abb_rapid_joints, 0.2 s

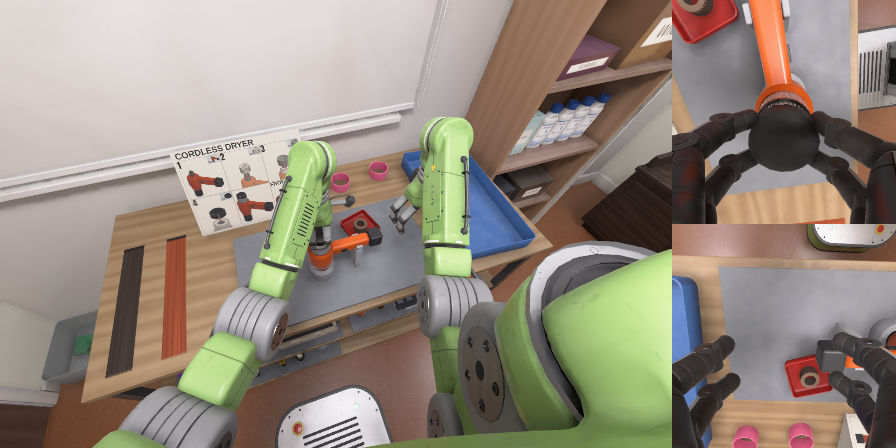R joints 22 -17 90 44 112 157 -4, 464 -354 254, 0 0 -100, -7 100 0, 80, tips 18 -48 147, 18 48 147, -18 47 146, -18 -48 146. L joints -35 25 35 56 115 155 139, 514 -104 221, 0 -1 -100, -98 18 0, 40, tips 18 28 146, 18 -28 146, -18 -27 146, -18 28 146. Torso joints 814. Base. Head -17 53. Camera 104 -24 832, 57 -18 -80, -30 -95 0
T_ROB_R: MoveAbsJ [22.2,-17.3,90.0,43.7,112.3,157.0,-3.9], vmax, fine, tool0;
T_ROB_R: g_MoveTo 79.5;
T_ROB_R: Set_thumb [18.1,-47.7,146.7];
T_ROB_R: Set_index [18.4,47.8,146.7];
T_ROB_R: Set_middle [-18.4,47.5,146.4];
T_ROB_R: Set_ring [-18.4,-47.8,146.3];
T_ROB_L: MoveAbsJ [-34.7,24.7,35.4,55.5,114.6,154.6,139.0], vmax, fine, tool0;
T_ROB_L: g_MoveTo 39.8;
T_ROB_L: Set_thumb [18.4,27.6,145.6];
T_ROB_L: Set_index [18.4,-28.3,145.6];
T_ROB_L: Set_middle [-18.4,-26.8,146.0];
T_ROB_L: Set_ring [-18.4,27.6,145.6];
Set_torso [814.0];
Set_base [0.0,0.0,0.0];
Set_head [-17.3,53.4];

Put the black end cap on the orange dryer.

T_ROB_R: g_MoveTo 80.1;
T_ROB_R: Set_index [18.4,48.2,146.7];
T_ROB_R: Set_middle [-18.4,48.4,146.3];
T_ROB_R: Set_ring [-18.4,-48.1,146.3];
T_ROB_L: MoveAbsJ [-34.7,24.8,34.4,56.1,115.3,153.9,139.6], vmax, fine, tool0;
T_ROB_L: g_MoveTo 25.3;
T_ROB_L: Set_thumb [17.1,2.5,136.5];
T_ROB_L: Set_index [21.4,9.7,127.7];
T_ROB_L: Set_middle [-15.4,7.2,131.0];
T_ROB_L: Set_ring [-15.4,-8.4,129.6];
Set_base [-0.1,0.2,0.0];
